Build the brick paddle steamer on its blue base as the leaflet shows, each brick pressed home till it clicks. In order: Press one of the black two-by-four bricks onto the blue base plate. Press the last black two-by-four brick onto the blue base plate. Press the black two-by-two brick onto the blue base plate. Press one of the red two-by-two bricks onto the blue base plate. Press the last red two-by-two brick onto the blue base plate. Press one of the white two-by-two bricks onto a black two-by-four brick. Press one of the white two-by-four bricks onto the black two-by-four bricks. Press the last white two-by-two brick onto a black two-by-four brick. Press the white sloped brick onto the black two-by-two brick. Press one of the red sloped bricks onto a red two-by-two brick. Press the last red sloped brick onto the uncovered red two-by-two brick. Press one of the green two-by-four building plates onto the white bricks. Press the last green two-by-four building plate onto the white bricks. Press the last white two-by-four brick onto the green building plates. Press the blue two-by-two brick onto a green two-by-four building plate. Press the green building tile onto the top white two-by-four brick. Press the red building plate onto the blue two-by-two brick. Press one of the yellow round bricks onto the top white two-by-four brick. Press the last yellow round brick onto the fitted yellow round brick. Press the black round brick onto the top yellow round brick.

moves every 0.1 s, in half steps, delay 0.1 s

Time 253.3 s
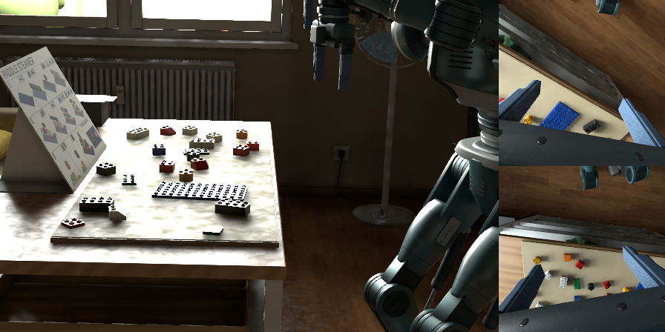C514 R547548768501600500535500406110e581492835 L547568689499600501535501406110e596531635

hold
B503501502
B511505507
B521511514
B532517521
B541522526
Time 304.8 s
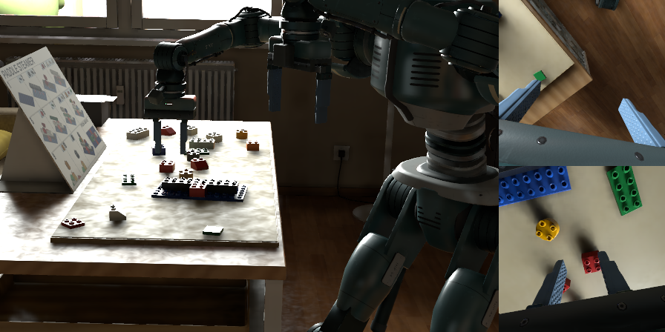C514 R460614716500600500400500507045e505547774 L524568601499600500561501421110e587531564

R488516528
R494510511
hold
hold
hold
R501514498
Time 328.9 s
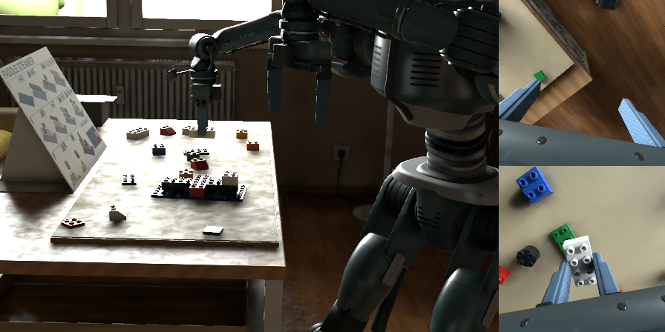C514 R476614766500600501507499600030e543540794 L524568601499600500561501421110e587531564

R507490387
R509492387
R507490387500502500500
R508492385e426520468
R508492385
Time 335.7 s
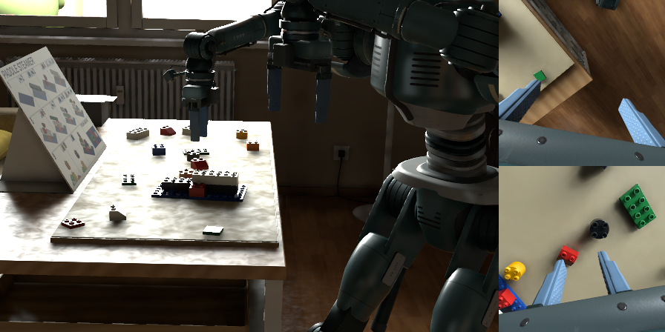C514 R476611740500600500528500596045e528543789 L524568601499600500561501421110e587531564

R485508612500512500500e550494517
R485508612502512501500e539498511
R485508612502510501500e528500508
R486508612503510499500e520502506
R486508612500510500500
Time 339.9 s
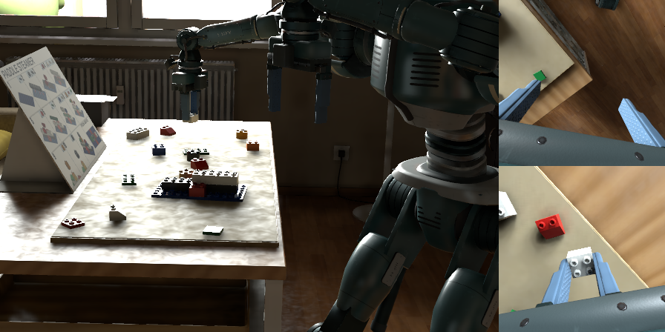C514 R464615819500600500551500586030e532545791 L524568601499600500561501421110e587531564

R499500488
R501498469500498500500
R504496441500494500500
R504494414500492500500
R505494396498492499500
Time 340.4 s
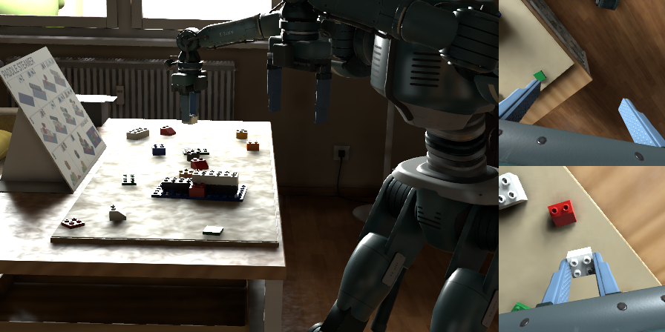C514 R465615810500600501549499587030e535544792 L524568601499600500561501421110e587531564

R506494390498492499500e518494505
R506494386498492499500e510502503
R504494385500490500500
R504494385500488500500
R507494384498488499500
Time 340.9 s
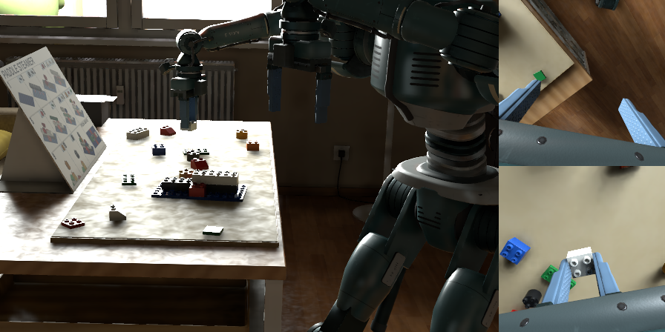C514 R466613781500600501541499591030e539542793 L524568601499600500561501421110e587531564

R506494386498490499500
R506494386498490499500e467508490
R504494385498488499500e460512486
R506492386498488499500e455512483
R506494386500490500500
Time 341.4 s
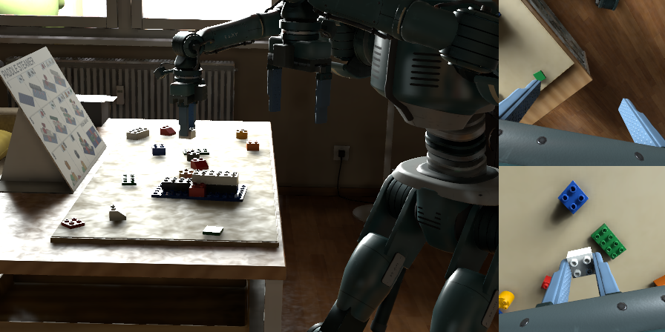C514 R468612750501600500532499595030e531542790 L524568601499600500561501421110e587531564

R506492386500490500500
R507494384498488499500
R506494386498488499500
R506494386500490500500
R506494386500490500500
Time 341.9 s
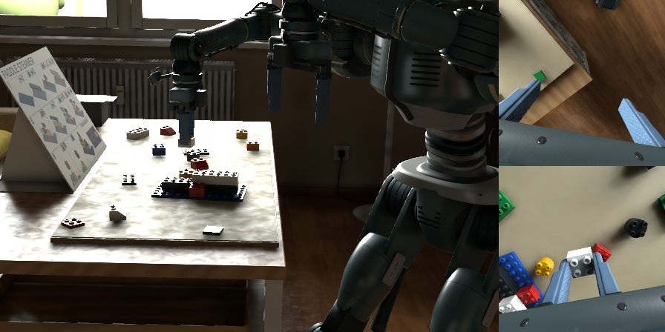C514 R470610720501600500522500598030e515545782 L524568601499600500561501421110e587531564

R505492387500490500500
R506492386498490499500
R505494387497490501500
R506498390499492502500e443508416
R504504410500494500500e455500427
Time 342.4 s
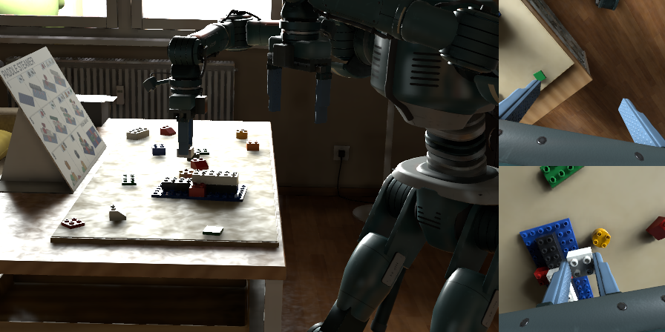C514 R471608690501600500513500599030e496549763 L524568601499600500561501421110e587531564

R503512438500496500500e472502449
R501514469e487508473
R501508489
hold
R500500500500498500500
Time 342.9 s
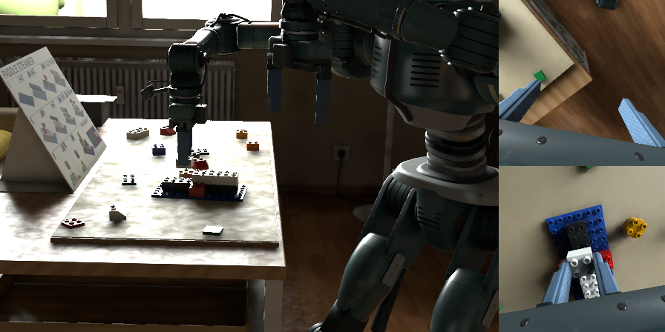C514 R472610678501600500511500599030e489550751 L524568601499600500561501421110e587531564

hold
hold
R499514502498500499500
R499528502498498499500
R499536502
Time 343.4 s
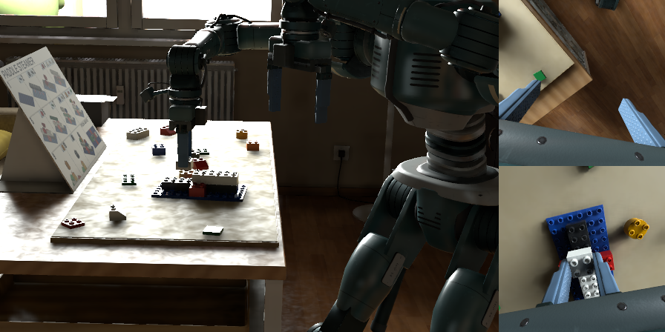C514 R472612678501600500510500600030e489550751 L524568601499600500561501421110e587531564

R500532500
R500522500
hold
R500506500
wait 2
R502504501
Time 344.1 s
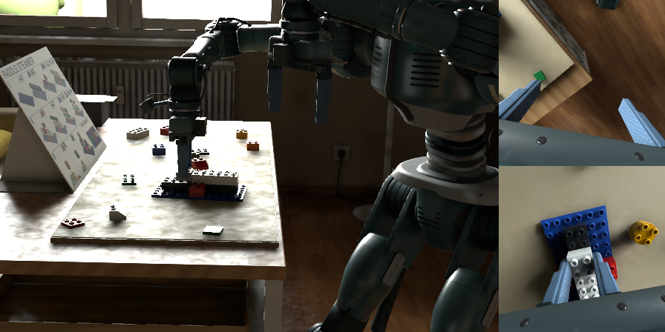C514 R472617678501600500509500600030e489552750 L524568601499600500561501421110e587531564

R504502500
hold
R503502499
R500504500
R500506500
R500512500
R500520500500500500500
